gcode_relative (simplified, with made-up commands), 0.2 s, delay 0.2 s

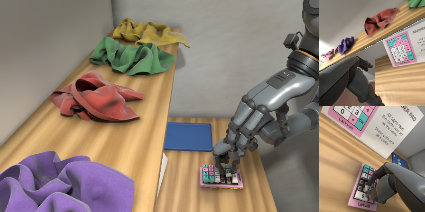R 377 -282 51, -16 7 -98, 75 -64 -17, 4, tips 16 30 124, 24 58 125, 6 44 73, -13 40 64. L 500 0 393, 0 0 -100, -100 0 0, 96, tips 17 13 122, 29 -106 123, 6 -107 125, -18 -107 121. Camera 825 399 715, -27 -84 -47, -95 32 -3

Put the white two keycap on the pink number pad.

T1 G91 G1 X-0.4 Y-0.1 Z-1.3 A0.0 B0.0 C0.0 S1.1
